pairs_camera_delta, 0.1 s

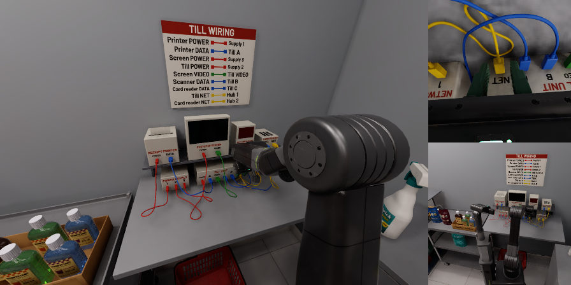R 139 167 746, -13 60 79, -96 11 -25, 31. Base. Head 60 24. Camera 1426, 0 -91 -41

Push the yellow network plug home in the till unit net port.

position x=-2 y=+5 z=+13 rotation rx=-0.1 ry=-0.2 rz=+0.4 | base forward=+0 left=+0 turn_left=+0.0 | head pan=-0.1 tilt=+0.1
